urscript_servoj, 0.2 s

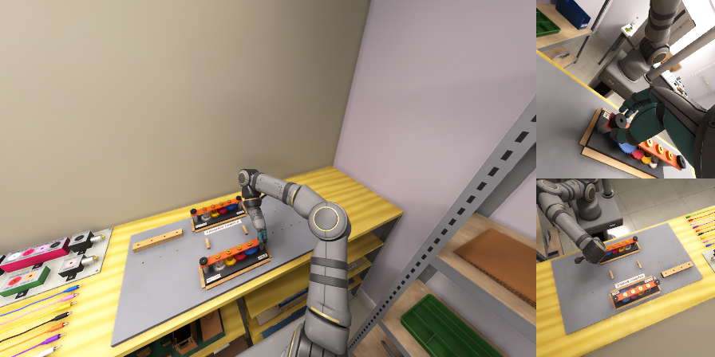R joints 48 55 74 79 -29 116 -141, 411 -31 96, -4 1 -100, -98 19 5, 29, tips 13 19 104, 20 61 105, 5 61 105. Torso joints 508. Base. Camera 20 121 625, 76 -35 -55, -42 -91 0
servoj([0.8409, 0.9646, 1.2928, 1.3865, -0.5077, 2.0162, -2.4651])
rq_move(162)
set_thumb([0.013, 0.019, 0.104])
set_index([0.020, 0.061, 0.105])
set_middle([0.005, 0.061, 0.105])
set_torso([0.508])
set_base([0.000, 0.000, 0.0000])

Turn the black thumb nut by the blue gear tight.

servoj([0.8422, 0.9636, 1.2936, 1.3891, -0.5093, 2.0131, -2.4637])
rq_move(166)
set_thumb([0.013, 0.021, 0.104])
set_index([0.020, 0.059, 0.105])
set_middle([0.005, 0.059, 0.105])
set_base([0.000, 0.000, 0.0001])
